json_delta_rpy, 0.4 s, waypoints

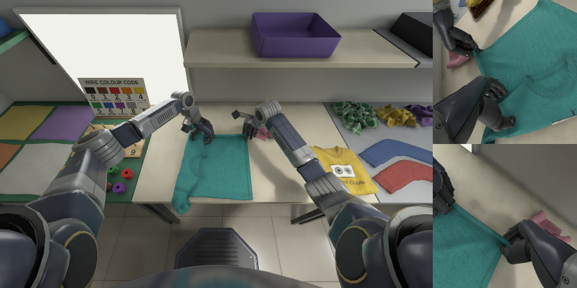R 563 -139 798, -26 9 -96, 97 0 -26, 0, tips 17 47 121, 21 59 126, 4 55 124, -13 53 122, -28 54 109. L 556 77 788, 0 30 -96, 0 96 30, 53, tips 15 -13 124, 21 -81 125, 4 -81 125, -13 -81 122, -28 -84 109. Base. Head 0 55. Camera 107 0 1401, 57 0 -82, 0 -100 0

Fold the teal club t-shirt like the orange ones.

{"right": {"position": {"x": 0.0, "y": 0.1, "z": 0.1}, "thumb": {"thumb_x": 1.9, "thumb_y": 16.5, "thumb_z": -8.2}, "index": {"index_x": -1.1, "index_y": -16.8, "index_z": -6.5}, "middle": {"middle_x": 0.4, "middle_y": -3.5, "middle_z": -1.8}, "ring": {"ring_x": 0.0, "ring_y": 0.4, "ring_z": 0.0}, "little": {"little_x": 0.0, "little_y": -0.1, "little_z": 0.0}}, "left": {"position": {"x": 0.1, "y": 4.8, "z": 0.6}, "rotation": {"roll": 1.5, "pitch": 0.1, "yaw": 0.0}, "grip": 0.54, "thumb": {"thumb_x": 0.0, "thumb_y": -1.0, "thumb_z": 0.0}, "index": {"index_x": 0.0, "index_y": 1.0, "index_z": 0.0}, "middle": {"middle_x": 1.0, "middle_y": 0.0, "middle_z": 0.0}, "ring": {"ring_x": 0.0, "ring_y": 2.0, "ring_z": 0.0}, "little": {"little_x": 0.0, "little_y": 3.0, "little_z": 0.0}}, "base": {"forward": -0.1, "left": 0.0, "turn_left": 0.0}}
